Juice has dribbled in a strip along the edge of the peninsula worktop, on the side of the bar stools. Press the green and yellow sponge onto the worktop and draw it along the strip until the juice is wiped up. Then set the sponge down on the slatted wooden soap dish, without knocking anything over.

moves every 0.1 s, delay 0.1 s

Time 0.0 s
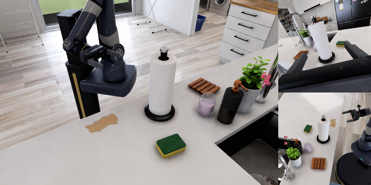C537 R471602441585507448448498415110e459531508

hold
R503502495501498502500
R508506488503495506500
R512509480504493509500
R515512474504491511500
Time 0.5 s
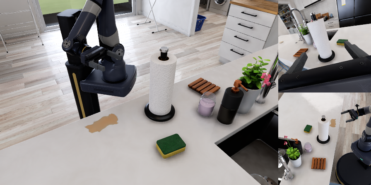C537 R474605436588515454454497411110e458531506

R517513471505490513500
R519514468505489514500
R520514467504489513500
R520516465504489512500
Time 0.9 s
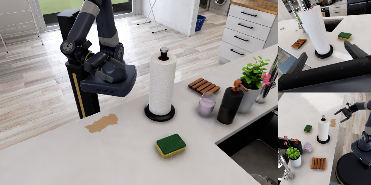C537 R482611423589535471471496404110e455533497

R522516463504488512500
R524516461503488512500
R525516460502488511500
R525516460502488509500
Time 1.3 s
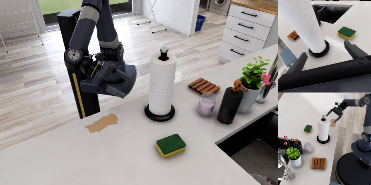C537 R492618407585551490490498401110e455537480

R525516461502488508500
R526515461501487507500
R526515461500487505500
R526515461500488504500
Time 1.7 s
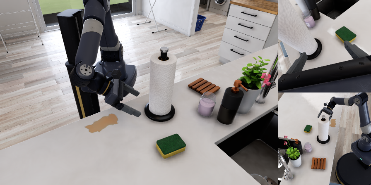C537 R504625389580560508511500401110e459548459

R526515463500488503500
R527515464500488502500
R525514466500489502500
R523512470499490501500
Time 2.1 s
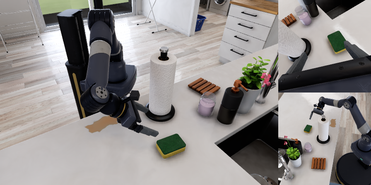C537 R514631375575563521527501404110e464561444

R520510474499491500500
R517508479499493499500
R511506487499495499500
R505502495
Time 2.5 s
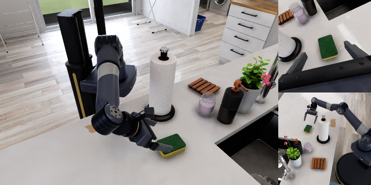C537 R522636364571563531539500408110e470580431

R501499500
hold
hold
hold
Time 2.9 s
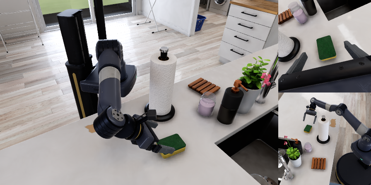C537 R523637364571563531540500408110e471584429

hold
R500498502
hold
hold
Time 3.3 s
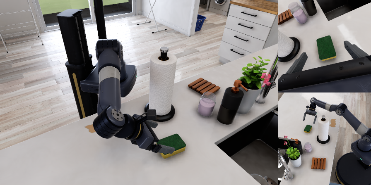C537 R523636364571563531540500408110e470584429

hold
R506508504
R512518508500500500488
R515522509500499500500
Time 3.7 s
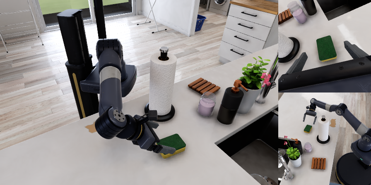C537 R525640365571563531540500408104e472583429

R515523508500499500478
R514522507
R511519506500500500487
R508516505
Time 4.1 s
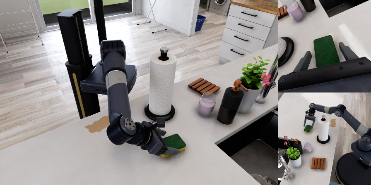C537 R531650368571563532541500409076e475585429

R506512503
R503506502
hold
hold
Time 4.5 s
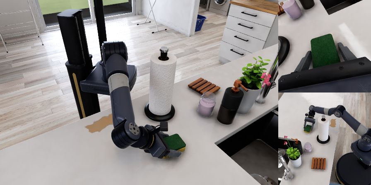C537 R533654369571563532541500409076e476586429

R499499501499500500468
hold
hold
R500499501
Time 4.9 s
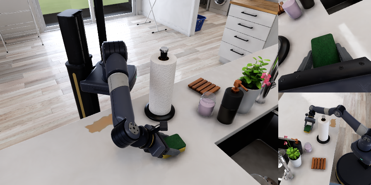C537 R532653369571563532541500409057e476586429

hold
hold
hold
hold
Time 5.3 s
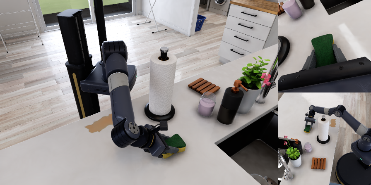C537 R533653369571563532541500409047e476586429

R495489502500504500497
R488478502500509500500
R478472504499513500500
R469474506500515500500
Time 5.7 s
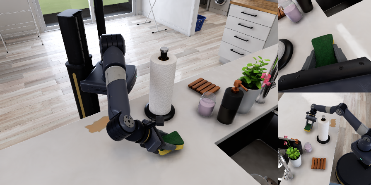C537 R528646369574563523530499405056e472575434

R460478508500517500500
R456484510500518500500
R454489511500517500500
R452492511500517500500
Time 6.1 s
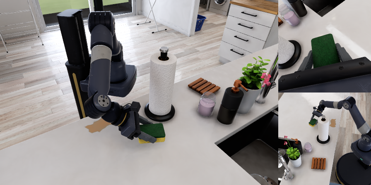C537 R511639373578563505507500400063e464562443

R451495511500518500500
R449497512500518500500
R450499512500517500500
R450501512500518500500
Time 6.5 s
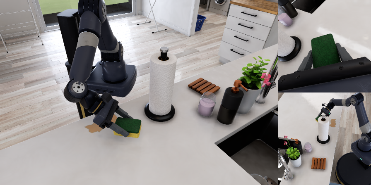C537 R487637378576562481477500403059e453550457

R450503512500518500500
R452504512500517500500
R453507512500517501500
R454510512499518501500
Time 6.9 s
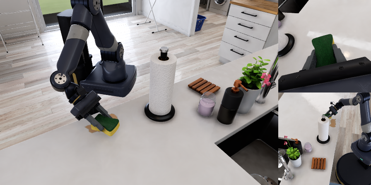C537 R468639382570562464454500411046e447546463

R458513511500517500500
R464515510500515500500
R472518507500513500500
R480521505501511500500
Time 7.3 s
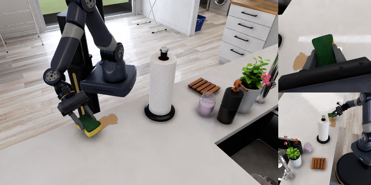C537 R449646387558562447433499426046e440545468

R487520504501509500500
R492516503501506501500
R496509501501503501500
R500503501500501500500
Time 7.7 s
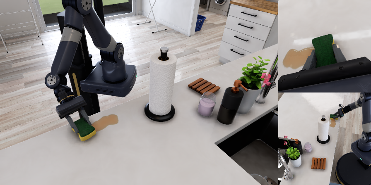C537 R445653388552563443426500433046e438547467

hold
hold
hold
R503502502
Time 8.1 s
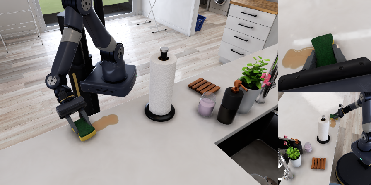C537 R445653388552563442425500433046e437547467

R506503504
R510502506
R515501509
R518501511
